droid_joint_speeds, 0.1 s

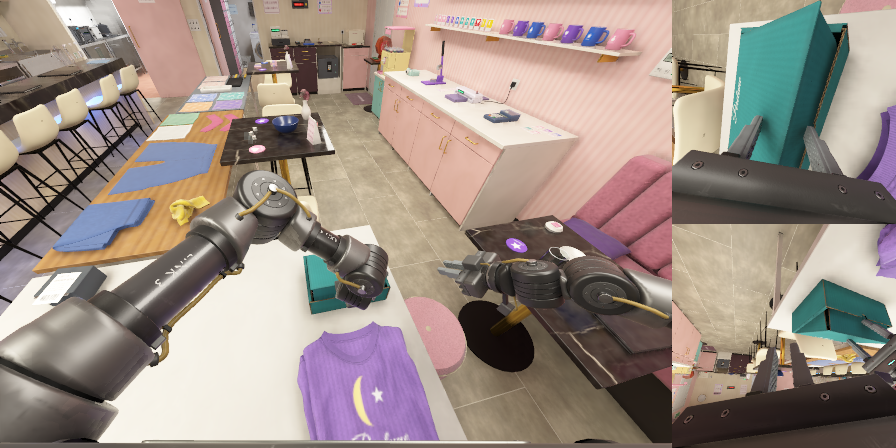R joints 50 74 -73 128 -26 -27 70, 488 -308 228, 63 40 -67, -66 72 -19, 18. L joints 86 -16 -124 92 -70 -37 123, 502 -41 127, 57 2 -82, -81 -17 -56, 58. Torso joints 839. Base. Head 0 45. Camera 131 -2 757, 71 0 -71, 0 -100 0

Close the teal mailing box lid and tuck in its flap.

[-0.02, 0.03, 0.00, 0.00, 0.04, 0.02, -0.03, 0.84, -0.03, 0.32, 0.35, -0.04, 0.20, 0.47, -0.51, 0.43, 0.000, 0.000, 0.000, 0.00, 0.00, 0.00]
